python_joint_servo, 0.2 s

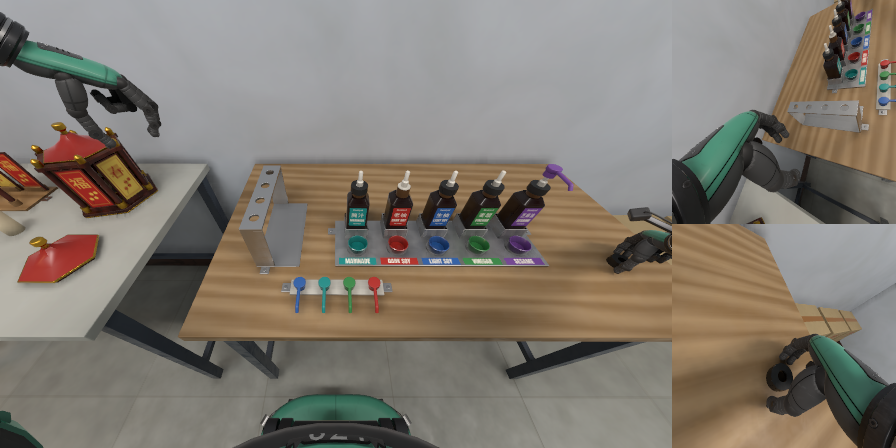R joints 81 70 -114 37 109 -28 15, 460 -760 18, 0 0 -100, 69 -72 -1, 60, tips 15 9 125, 24 84 125, 6 84 125, -10 40 66, -22 39 60. L joints 123 72 -101 83 118 -76 -35, 520 369 334, 0 0 -100, -68 73 0, 52, tips 15 -13 124, 23 -80 125, 6 -80 125, -10 -40 66, -22 -39 60. Torso joints 266. Base. Head 0 41. Camera 128 0 519, 68 0 -73, 0 -100 0
right.servo_j([1.416, 1.220, -1.983, 0.642, 1.903, -0.493, 0.253])
right.gripper.move(0.060)
right.move_thumb(0.015, 0.009, 0.125)
right.move_index(0.024, 0.084, 0.125)
right.move_middle(0.006, 0.084, 0.125)
right.move_ring(-0.010, 0.040, 0.066)
right.move_little(-0.022, 0.039, 0.060)
left.servo_j([2.154, 1.255, -1.765, 1.456, 2.054, -1.320, -0.607])
left.gripper.move(0.052)
left.move_thumb(0.015, -0.013, 0.124)
left.move_index(0.023, -0.080, 0.125)
left.move_middle(0.006, -0.080, 0.125)
left.move_ring(-0.010, -0.040, 0.066)
left.move_little(-0.022, -0.039, 0.060)
torso.move(0.266)
base.move(0.000, 0.000, 0.000)
head.move(-0.001, 0.722)

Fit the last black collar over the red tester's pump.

right.servo_j([1.413, 1.222, -1.982, 0.644, 1.904, -0.488, 0.254])
right.move_thumb(0.015, 0.009, 0.124)
right.move_index(0.024, 0.085, 0.125)
right.move_little(-0.021, 0.039, 0.059)
left.servo_j([2.154, 1.254, -1.765, 1.455, 2.054, -1.320, -0.608])
left.move_ring(-0.010, -0.041, 0.066)
left.move_little(-0.021, -0.039, 0.060)
